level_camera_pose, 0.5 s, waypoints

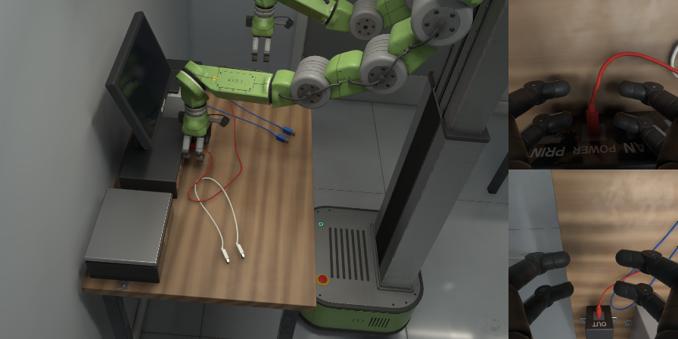R 75 960 1404, 0 100 0, -6 0 -100, 42, tips 18 -29 131, 18 29 131, -18 29 130, -18 -29 131. L -103 1064 1067, 2 100 0, -16 0 -99, 44, tips 19 30 132, 18 -30 130, -18 -30 130, -18 30 130. Base. Camera 1086, 4 73 68, 100 -6 0
R519740601500600500494500400042t500500500i500500500m500500500r500500500 L474766517502600500484500401044t500500500i500500500m500500500r500500500 B500500500

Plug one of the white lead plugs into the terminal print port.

R519740601500600500493500400042 L475761517501600500484500401042t500499500m500499500
